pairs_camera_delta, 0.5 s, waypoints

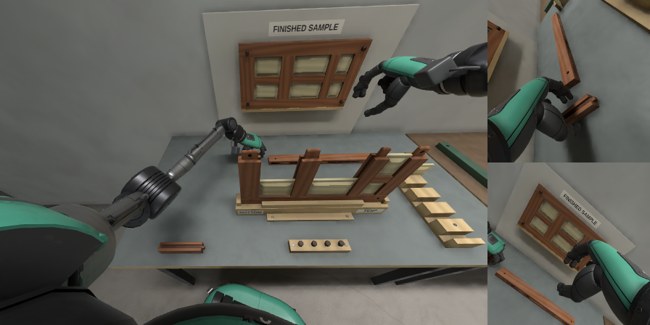R 294 -146 393, -5 32 94, -16 -94 31, 39, tips 15 20 124, 24 74 125, 7 73 125, -10 40 66, -21 39 60. L 43 -29 755, 0 56 83, -99 14 -9, 48, tips 15 -16 124, 24 -78 125, 6 -79 125, -10 -40 66, -22 -39 60. Base. Head 18 41. Camera 1325, -3 -69 -72

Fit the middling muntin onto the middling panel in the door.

R: position x=+0 y=+0 z=+0 grip=-1 thumb thumb_x=+0 thumb_y=-1 thumb_z=+0 index index_x=+0 index_y=+1 index_z=+0 middle middle_x=-1 middle_y=+0 middle_z=+1 little little_x=+0 little_y=+0 little_z=+0 | L: position x=+0 y=+9 z=+10 rotation rx=+0.1 ry=+0.0 rz=+0.0 grip=-3 thumb thumb_x=+1 thumb_y=-4 thumb_z=+1 index index_x=-1 index_y=+1 index_z=+0 middle middle_x=-1 middle_y=+1 middle_z=+0 little little_x=+0 little_y=+0 little_z=+0 | base forward=+0 left=+0 turn_left=+0.0 | head pan=-0.1 tilt=+0.0
